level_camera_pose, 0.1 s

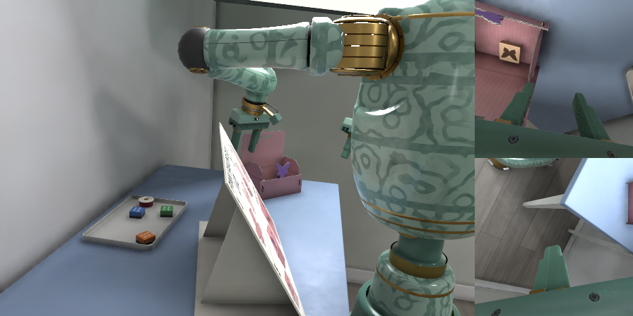R 403 387 1392, -35 91 -23, -76 -42 -49, 0. L 32 319 1157, -16 97 17, -81 -4 -58, 55. Base. Camera 467, 1 29 96, 100 -5 0
R601597598465591477424458451000 L508580539484597517419496442055 B500500500

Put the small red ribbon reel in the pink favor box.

L495583533486598514419497441055
